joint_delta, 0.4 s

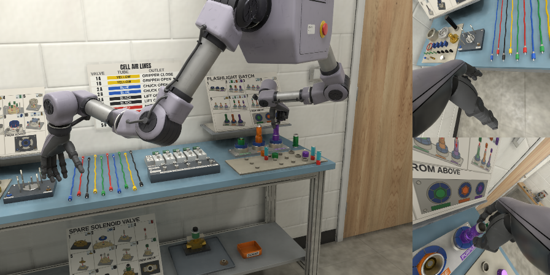R joints -20 35 105 -3 -93 106, 291 -545 985, 0 0 -100, -10 -99 0, 17, tips 14 24 124, 22 69 126, 5 44 64, -12 42 57, -28 39 52. L joints 18 27 85 27 -87 3, 492 451 1022, -37 -5 -93, -93 -7 37, 96, tips 15 12 123, 26 -105 124, 5 -106 125, -16 -106 122, -40 -102 103. Torso joints 662. Base. Camera -441 945 1402, 60 -75 -28, -79 -62 -3

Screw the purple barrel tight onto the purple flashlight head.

R274693539519900364503t501498500i500503500m500499509r500498509l500498506 L500499500499500500500 B500500500
